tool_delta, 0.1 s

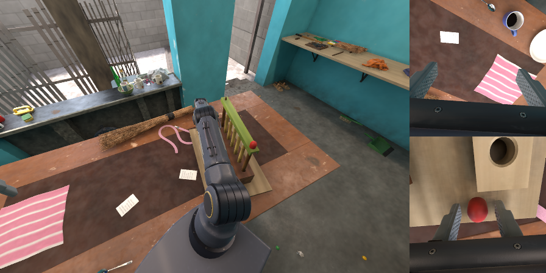R -25 799 742, 0 100 0, -97 0 -26, 46. L -449 312 67, 0 100 0, -66 0 -75, 110. Base. Head -49 50. Camera 830, 0 77 64, 100 0 0

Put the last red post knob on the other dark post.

R500500500500500500460 L500500500500500500500 B500500500
